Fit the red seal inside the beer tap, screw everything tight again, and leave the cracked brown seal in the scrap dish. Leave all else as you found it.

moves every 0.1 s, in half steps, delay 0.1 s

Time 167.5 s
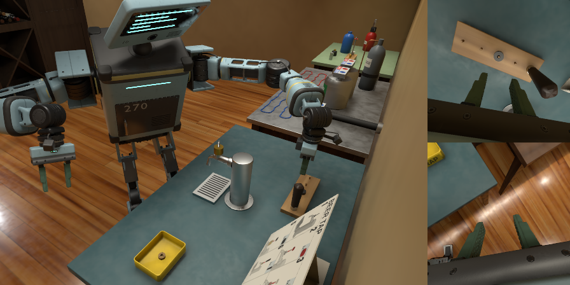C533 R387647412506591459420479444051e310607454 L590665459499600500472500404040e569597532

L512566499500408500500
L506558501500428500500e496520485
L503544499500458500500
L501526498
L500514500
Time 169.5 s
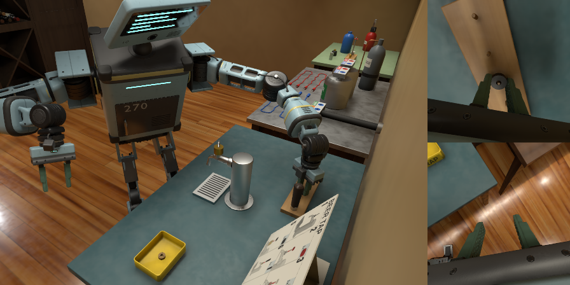C533 R387647412506591459420479444051e310607454 L593689459500600500545500411025e567607526

L494434499
L484418502500502500500
L466406502
L448400503502502501500
L430406504502504501500e504448526
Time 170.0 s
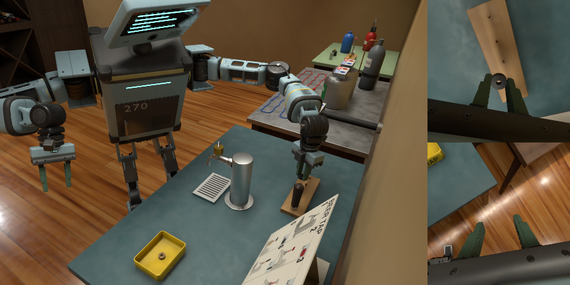C533 R387647412506591459420479444051e310607454 L587668459500600500544500410025e569598532

L417416505e502454525
L407424507502502501500
L399432505502504501500
L395440506
L390446506499502502500
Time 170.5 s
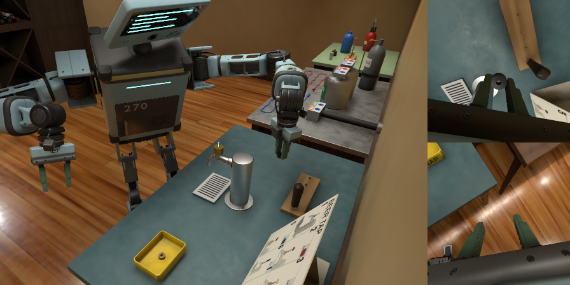C533 R387647412506591459420479444051e310607454 L563646460500600500541500409025e569587537

L388452505499504502500
L386458506e486470476
L384464505502502501500e482466468
L386468506502502501500e479466464
L388474505499504502500
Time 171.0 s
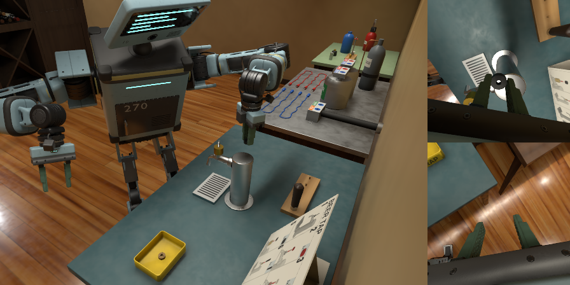C533 R387647412505591459420479444051e310607454 L532634462500600500539500408025e566579532

L397480505
L420492504
L444502503
L473504501
hold
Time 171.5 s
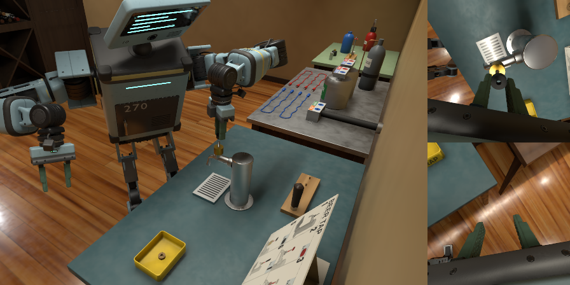C533 R387647412506591459420479444051e310607454 L510631464499600500538500407025e560574523

hold
L502512501500502500500
L501526503500504500500
L502536501
L502542501
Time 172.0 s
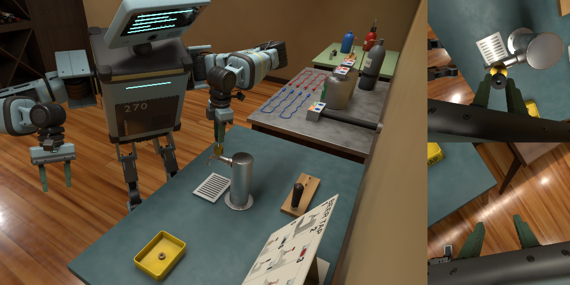C533 R387647412506591459420479444051e310607454 L510636464499600500536500407025e561576522

L500532500
L500516500
hold
L501506498
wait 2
L501506498500544500500e500500500
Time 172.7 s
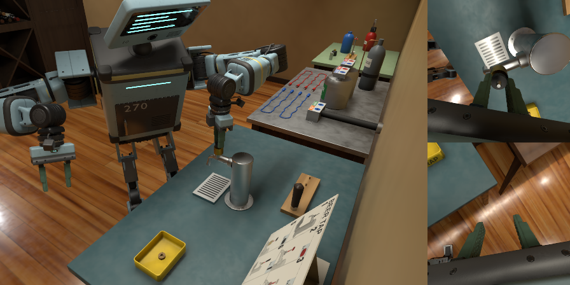C533 R387647412506591459420479444051e310607454 L510640464499600500536500407025e561578521

L501506498500590500500
L501506498500606500500
L501506498500606500500e504512500
L501506498499606502500
L501506498499606502500
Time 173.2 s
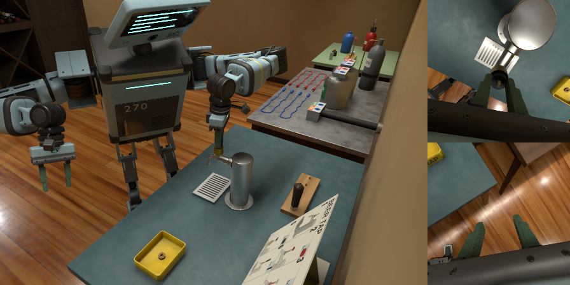C533 R387647412506591459420479444051e310607454 L510640464499600500465500406025e562580521

L501506498498608499500e503512499
L501506498498606499500
L501506498500606500500
L501506498500606500500e503512499
L501506498499608502500
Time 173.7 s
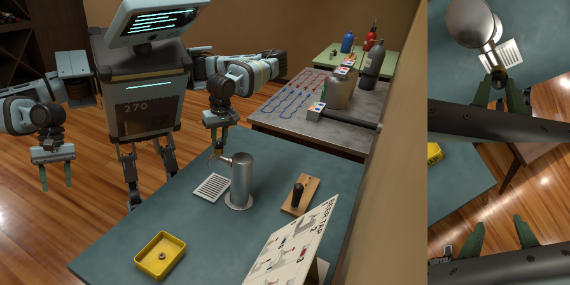C533 R387647412506591459420479444051e310607454 L510640464500600499402499478025e562583521

L501506498500608500500
L501506498500606500500e501510498
L501506498502608501500
L501506498500608500500
L501506498500606500500e503510499
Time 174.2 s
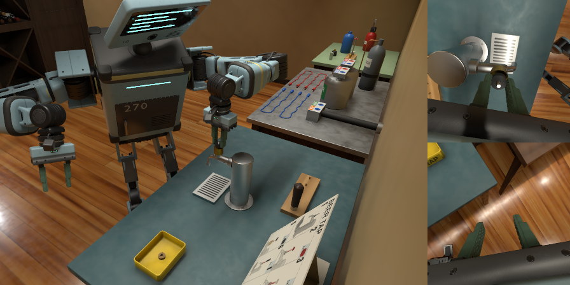C533 R387647413506591459420479444051e310607454 L510640464499600499437500578025e563587520

L501506498500606500500
L501506498500606500500
L501506498500608500500e501510498
L501506498500606500500
L501506498500606500500
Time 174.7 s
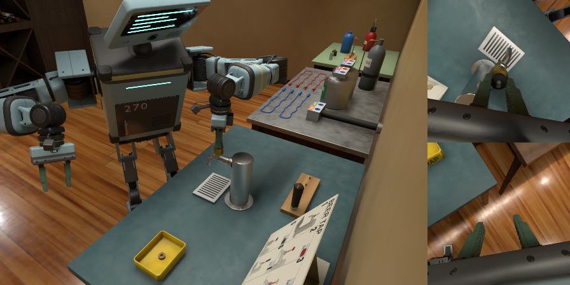C533 R387647412506591459420479444051e310607454 L510640464499600499522501598025e563588520

L501506498500608500500e499506497
L501506498500606500500
L501506498500606500500
L501506498500608500500e499506497
L501506498500606500500
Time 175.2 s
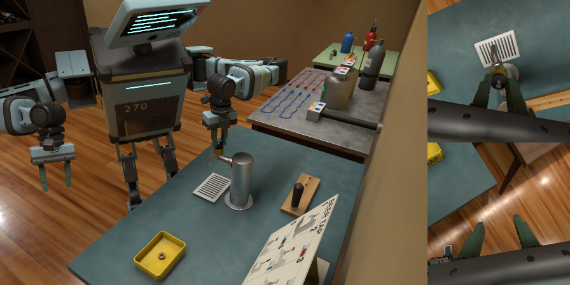C533 R387647412506591459420479444051e310607454 L510640464499600499594501534025e563591520

L501506498500606500500
L501506498500600500515
L501506498500564500500
L501506498500516500500
L500500500499458497500e498490499
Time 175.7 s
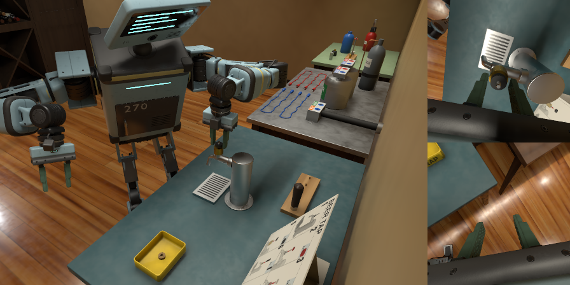C533 R387647412506591459420479444051e310607454 L510641464498600500587501450040e563593519

L500498500501414498500
L498498499500394500500
L500500500500390500500e499488502
L500500500500392500500
L500498500500390500500
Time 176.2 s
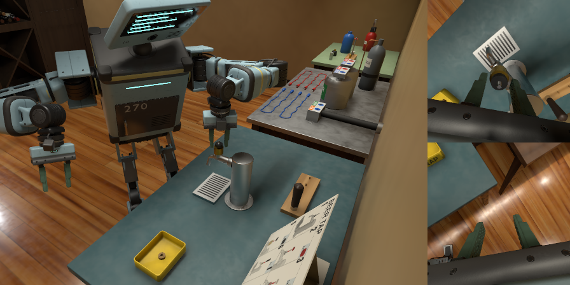C533 R387647412506591459420479444051e310607454 L510641464499600500598501522040e563591519

L500500500500390500500
L502500501500390500500e502490505
L502500501500390500500
L500498500500390500500
L498500499500390500500e500486500
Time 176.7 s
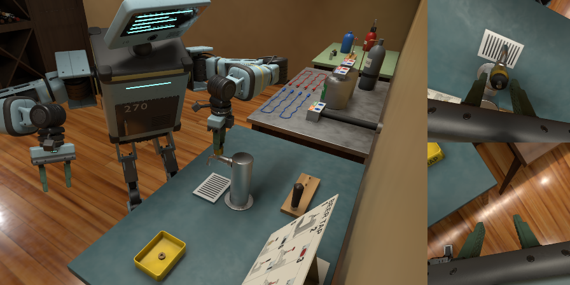C533 R387647412506591459420479444051e310607454 L510641464499600500530501595040e563589520

L500500500500390500500
L500500500500390500500
L499502502500390500500
L500500500500390500500e497488501
L500498500500392500500
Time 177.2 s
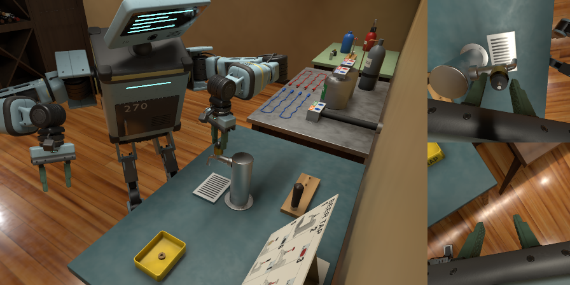C533 R387647412506591459420479444051e310607454 L510641464499600500433499574040e563586520

L500498500500390500500
L500500500500390500500
L500500500501390498500e497484501
L500500500501390498500
L500500500500390500500
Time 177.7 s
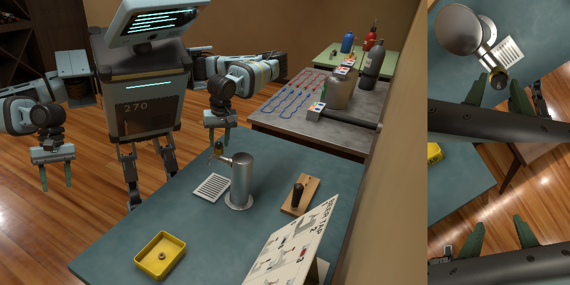C533 R387647412506591459420479444051e310606454 L510640464499600500402499480040e562583521

L500500500500390500500
L500500500500390500500e498486504
L500500500500398500472
L500498500500436500500
L500498500500476500500
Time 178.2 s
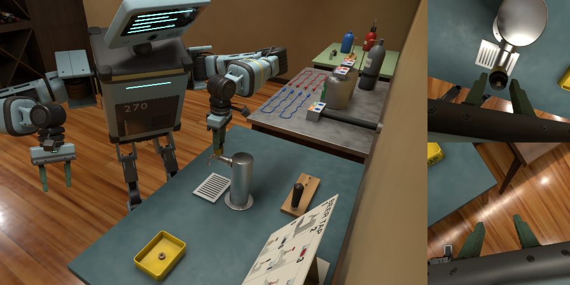C533 R387647412506591459420479444051e310607454 L510640464499600500467499406033e562580521

L501500498500494500500
hold
hold
L501500498500544500500
L501500498500586500500e501506498
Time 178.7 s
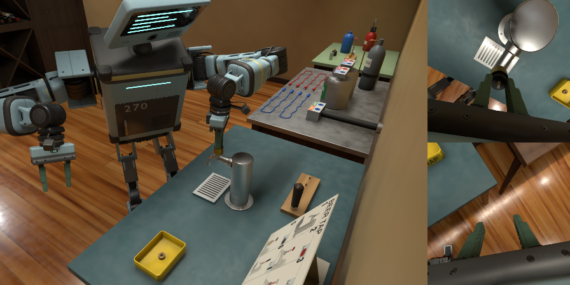C533 R387647412506591459420479444051e310607454 L510640464499600500474499404024e562581521

L501500498500600500500
L501500498500602500500
L501500498500604500500e504508502
L501500498500602500500
L501500498500602500500
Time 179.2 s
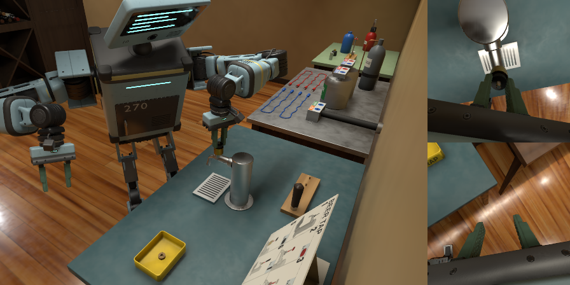C533 R387647412506591459420479444051e310607454 L510640464499600500410499457024e562582521

L501500498499602502500
L501500498500602500500e504508502
L501500498500604500500
L501500498500602500500e502504501
L501500498500602500500
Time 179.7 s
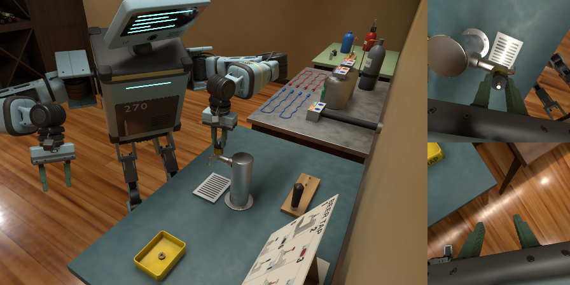C533 R387647412506591459420479444051e310607454 L510640464499600500418499558024e563586520

L501500498500604500500
L501500498499602502500
L501500498500600500500e502504501
L501500498500602500500
L501500498500602500500
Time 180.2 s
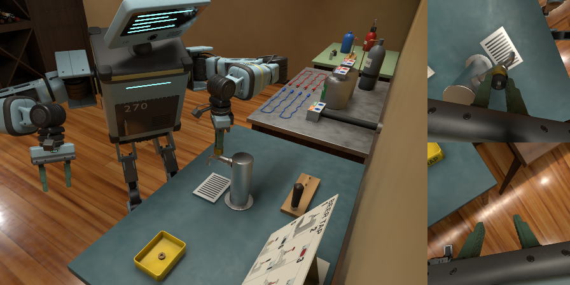C533 R387647412506591459420479444051e310607454 L509640464499600500491500600024e563588520

L501500498500602500500
L501500498500604500500e502504501
L501500498500604500500
L501500498500602500500
L501500498500602500500e502506501
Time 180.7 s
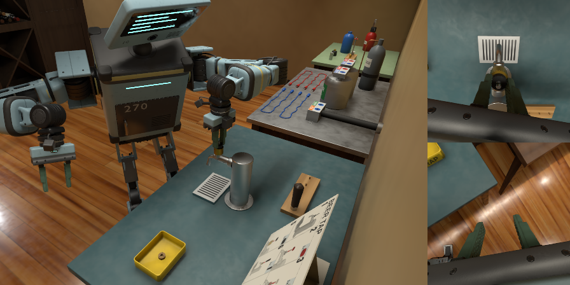C533 R387647412506591459420479444051e310607454 L510640464499600499577501564024e563590520

L501500498500602500500
L501500498500602500500
L501500498500602500500e499506497
L501500498500594500516
L501500498500560500500
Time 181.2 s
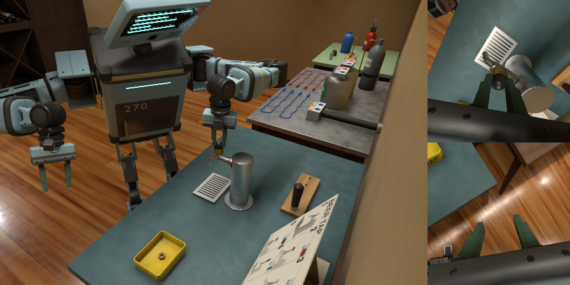C533 R387647412506591459420479444051e310607454 L510640464499600499596501472024e563592520

L501500498500514500500
L500500500500458500500
L500500500500412500500e499486502
L500500500500394500500
L500500500500392500500
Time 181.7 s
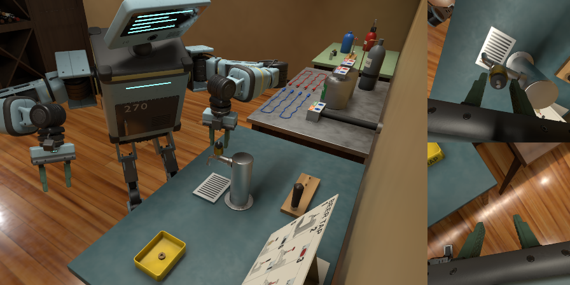C533 R387647412506591459420479444051e310607454 L510640464499600499598501480040e563591520

L499500502500390500500
L500500500500390500500e499488502
L500500500500390500500
L500500500500390500500
L500502500500390500500
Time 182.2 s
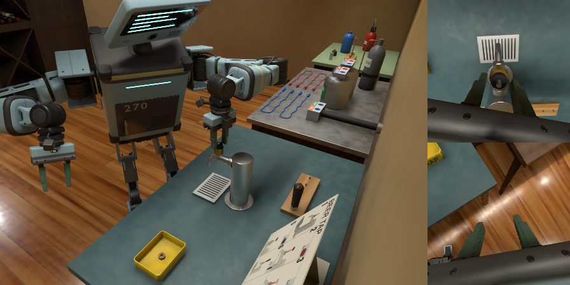C533 R387647412506591458420479444051e310606454 L510640464499600499567501574040e563589520

L500500500500390500500e501492503
L500498500499390502500
L500498500500390500500e501488503
L500500500500390500500
L498500499500390500500
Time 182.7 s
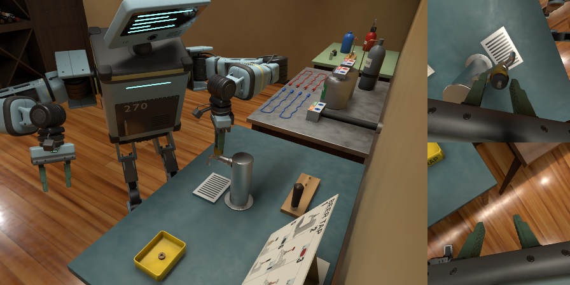C533 R387647412506591459420479444051e310607454 L510640464499600500470500595040e563587520

L500500500500390500500e497488501
L500500500500392500500
L500500500500392500500
L500502500500390500500e497488501
L500500500500390500500
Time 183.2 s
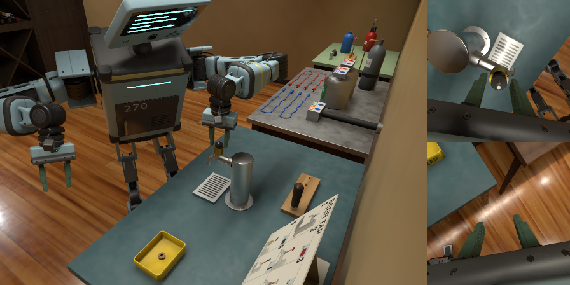C533 R387647412506591459420479444051e310606454 L510640464499600500403499522040e563585520

L499498502500390500500
L500500500500390500500
L500500500500390500500e496484500
L500500500500390500500
L500500500500398500473
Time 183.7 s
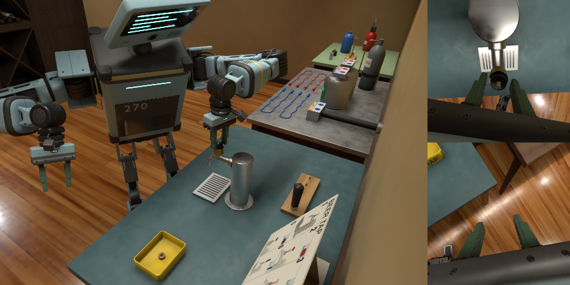C533 R387647412506591459420479444051e310607454 L510641464499600499432499427040e562582521

L500502500500436500500
L500500500500474500500
hold
hold
L501500498500548500500
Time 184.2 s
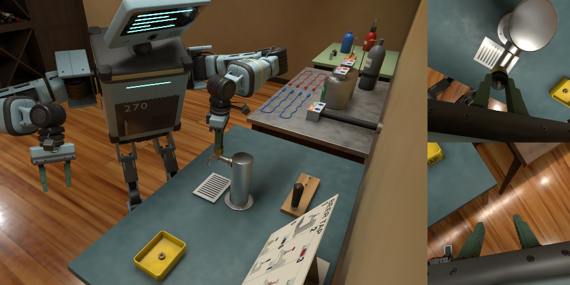C533 R387647412506591459420479444051e310606454 L510641464499600499476499403025e562580521

L501500498500594500500e499504497
L501500498500608500500
L501500498500610500500
L501500498500612500500
L501500498500610500500e501506498
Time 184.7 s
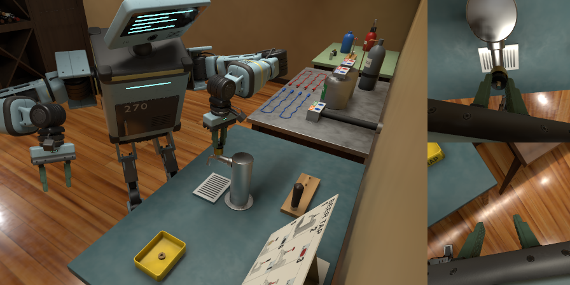C533 R387647412506591459420479444051e310607454 L510641464499600500416499446024e562583521

L501500498500610500500
L501500498500610500500
L501500498500610500500
L501500498500610500500e502506501
L501500498500610500500
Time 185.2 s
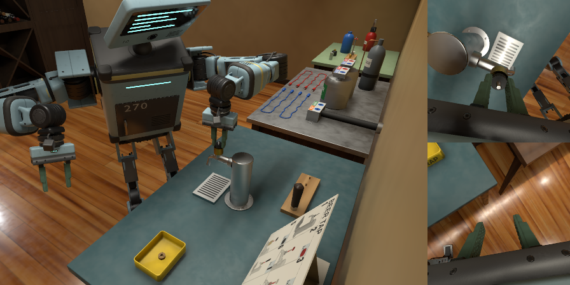C533 R387647412506591459420479444051e310606454 L510641464499600500416499555024e563586520

L501500498500610500500
L501500498499610502500e504506502
L501500498499610502500
L501500498500610500500
L501500498500610500500
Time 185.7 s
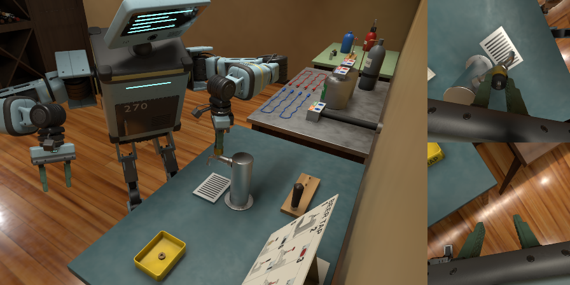C533 R387647412506591459420479444051e310607454 L510641464499600500495500600024e563588520

L501500498500610500500e502504501
L501500498500610500500
L501500498500610500500
L501500498500610500500
L501500498500610500500e502506501
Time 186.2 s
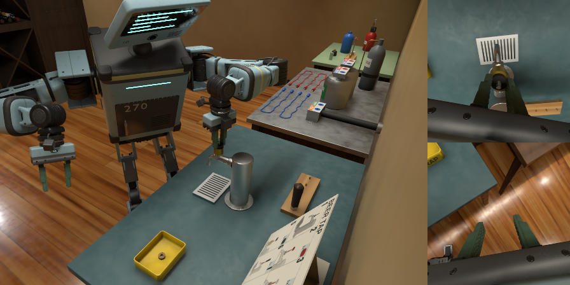C533 R387647412506591459420479444051e310607454 L510641464499600500584501554024e563590520

L501500498500610500500
L501500498500610500500
L501500498500602500516e499506497
L501500498500566500500
L500500500500518500500
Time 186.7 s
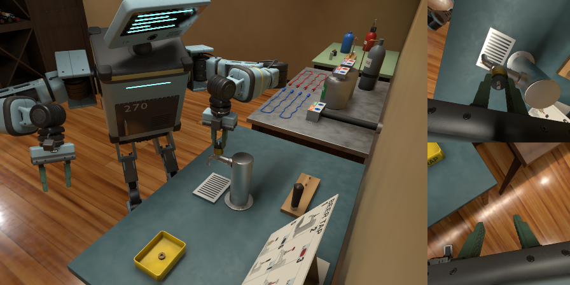C533 R387647412506591459420479444051e310607454 L510641464499600500590501457031e563593519

L500500500500458500500
L500500500500412500500e501492503
L500500500500392500500
L500500500500390500500
L500500500500392500500e499488502
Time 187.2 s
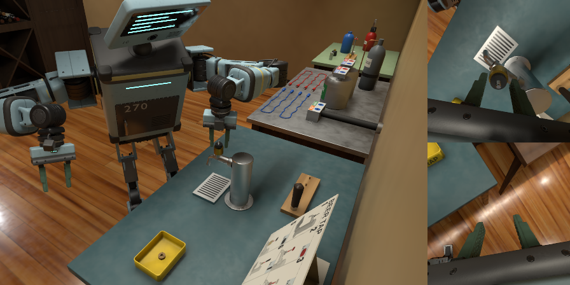C533 R387647412506591459420479444051e310607454 L510641464499600499600501500040e563592520

L500500500500392500500
L500498500500390500500
L500500500500390500500
L500500500500390500500e499486502
L500500500500390500500
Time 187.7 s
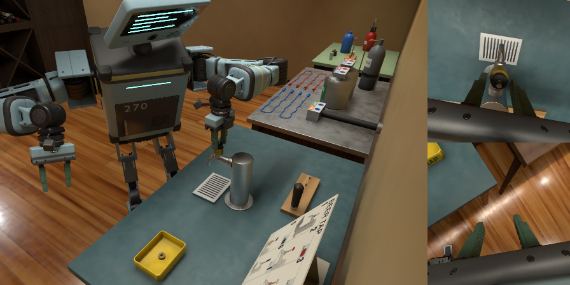C533 R387647412506591459420479444051e310607454 L510641464499600499551501586040e563590520

L500500500500390500500
L500500500500390500500
L500500500500390500500e500490500
L500500500500390500500
L500500500500390500500
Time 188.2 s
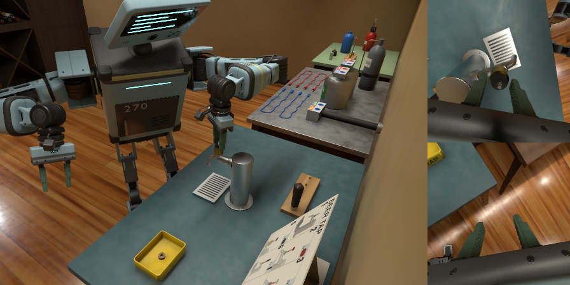C533 R387647412506591459420479444051e310607454 L510641464499600500452500588040e563587520

L500500500500390500500e497488501
L500500500500392500500
L500500500500392500500
L500500500500390500500e497488501
L500500500500390500500
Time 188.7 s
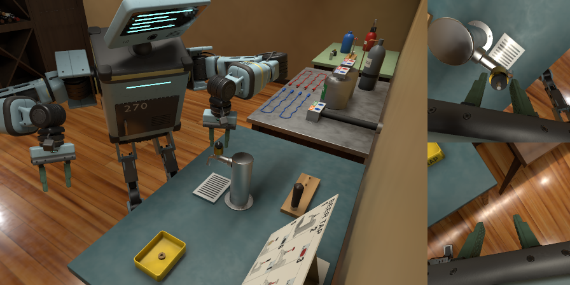C533 R387647412506591459420479444051e310606454 L510641464499600500400499503040e563585520

L500500500500390500500
L500500500500390500500e497488501
L500500500500390500500
L500500500500398500472
L499500502500434500500
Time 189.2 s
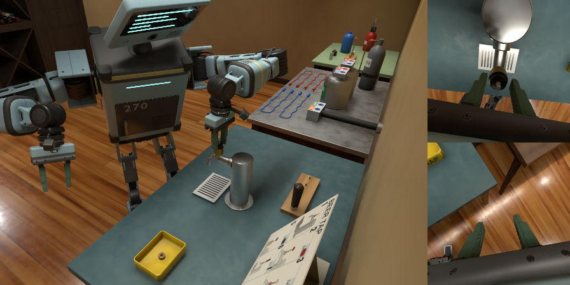C533 R387647412506591459420479444051e310606454 L510641464499600499447499415040e562581521

L500500500500474500500
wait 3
L501500498500500500500
hold
hold
L501500498500544500500e500500500
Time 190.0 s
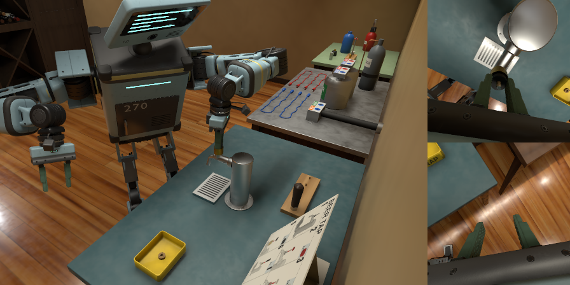C533 R387647412506591459420479444051e310606454 L510641464499600499475499403024e562581521

L501500498500588500500
L501500498500604500500
L501500498500606500500e501508498
L500500500500606500500
L500500500500604500500
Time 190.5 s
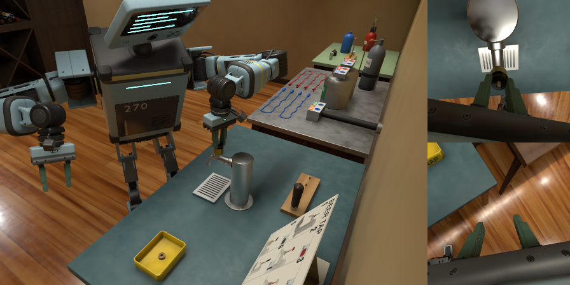C533 R387647412506591459420479444051e310607454 L510641464499600500417499444024e562583521

L500500500500604500500e501508498
L500500500500604500500
L501500498500604500500
L501500498500604500500e504506502
L501500498500604500500
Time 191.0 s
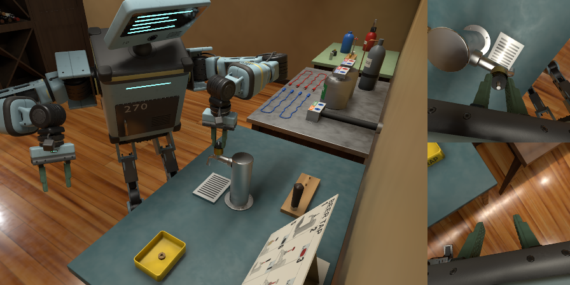C533 R387647412506591459420479444051e310607454 L510641464499600500408499538024e563586520

L501500498500604500500
L501500498500604500500e504506502
L501500498500606500500
L501500498500606500500
L501500498500604500500
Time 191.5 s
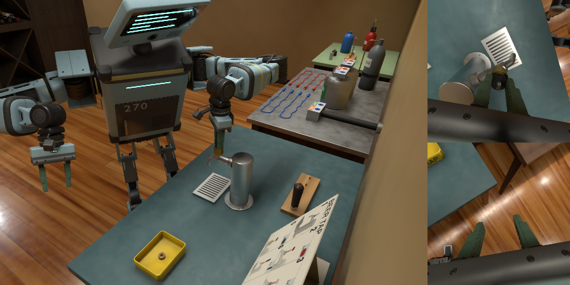C533 R387647412506591459420479444051e310607454 L509641464499600500482500598024e563588520

L501500498500604500500e502504501
L501500498500604500500
L501500498500604500500
L501500498500604500500e502506501
L501500498500604500500
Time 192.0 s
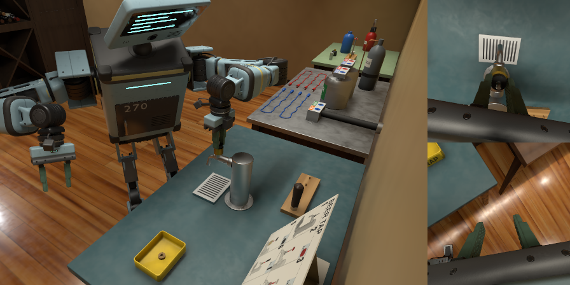C533 R387647412506591459420479444051e310607454 L510641464499600499578501562024e563590520

L501500498500606500500
L500500500500608500500e499508497
L500500500500600500500
L500500500500564500500
hold
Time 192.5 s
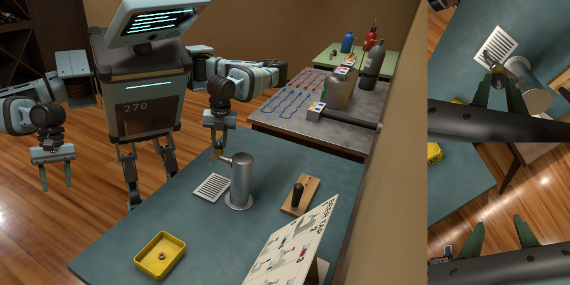C533 R387647412506591459420479444051e310606454 L510641464499600499598501481025e563592519

hold
hold
L502500501500502500516
hold
hold
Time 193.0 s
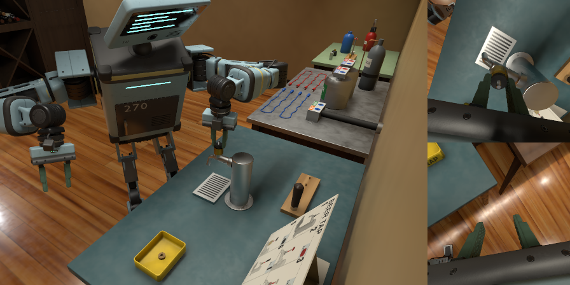C533 R387647412506591459420479444051e310607454 L510641464499600499596501472034e563593519

hold
L498496499
L498488499
L500478500
L500470500e499482502
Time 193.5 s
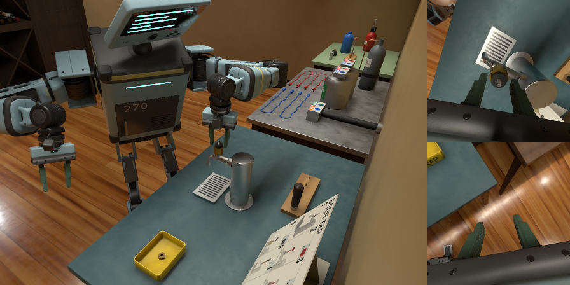C533 R387647412506591459420479444051e310607454 L510639464499600499596501471040e563592519

L515472496500480500506e498480504
L540480485500444500500e505488513
L561490477502414501500e509494519
L570498474502402501500e509496519
L576504472500398500500e509498519
